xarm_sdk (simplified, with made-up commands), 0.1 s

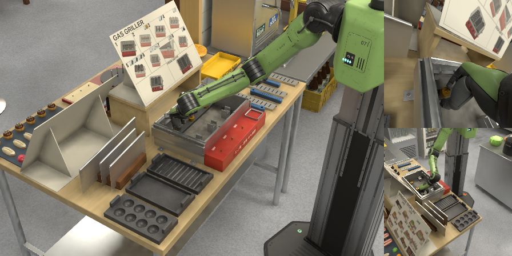R 371 -552 870, -1 -1 -100, -38 -92 2, 21, tips 15 22 125, 15 71 125, 6 43 74, -10 40 66. Base. Camera 1318 616 2008, -53 -60 -60, -75 66 0
arm.set_servo_cartesian([371.4, -552.2, 869.9, 179.1, 0.3, -22.4])
arm.set_gripper_position(182)
arm.move_thumb(14.6, 21.7, 124.6)
arm.move_index(14.9, 71.3, 125.5)
arm.move_middle(6.4, 43.2, 74.1)
arm.move_ring(-9.9, 40.4, 65.7)
base.move(0.0, 0.0, 0.0)

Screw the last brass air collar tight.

arm.set_servo_cartesian([372.9, -553.8, 869.8, 178.6, 0.5, -13.9])
arm.move_thumb(14.6, 21.8, 124.7)
arm.move_index(15.1, 71.7, 125.5)
arm.move_middle(6.3, 43.3, 74.3)
arm.move_ring(-9.9, 40.6, 65.5)
